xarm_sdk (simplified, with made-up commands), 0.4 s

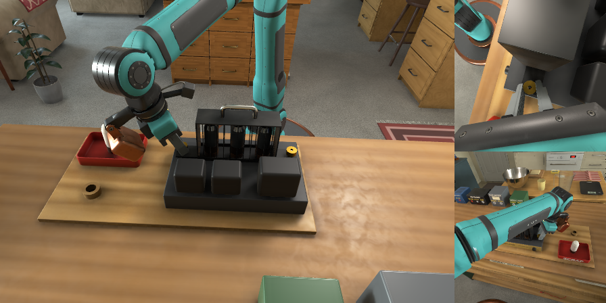R 620 -172 78, -24 31 -92, 79 61 0, 22. Base. Camera 1117 36 547, -72 -14 -68, -21 98 2
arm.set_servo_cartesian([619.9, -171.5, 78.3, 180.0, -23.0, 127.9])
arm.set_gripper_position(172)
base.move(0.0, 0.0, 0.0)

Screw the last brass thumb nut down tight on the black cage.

arm.set_servo_cartesian([614.5, -172.3, 79.2, 179.9, -23.0, 64.0])
arm.set_gripper_position(0)
base.move(0.1, 0.1, 0.0)
